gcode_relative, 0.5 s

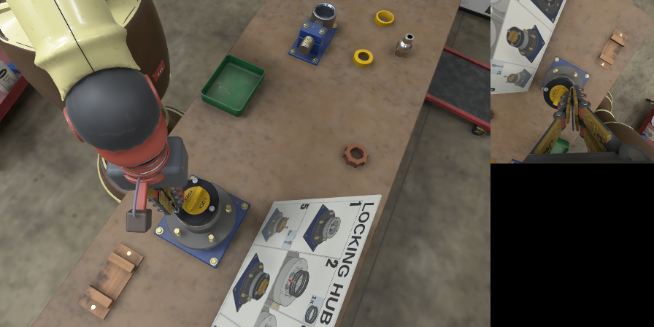R 458 -369 187, 0 -1 -100, -92 -39 0, 4. Camera 629 -487 726, -13 38 -91, 94 35 1

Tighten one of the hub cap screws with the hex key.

G91 G1 X2.1 Y-0.3 Z-0.7 A0.3 B0.1 C-12.9 S0.0
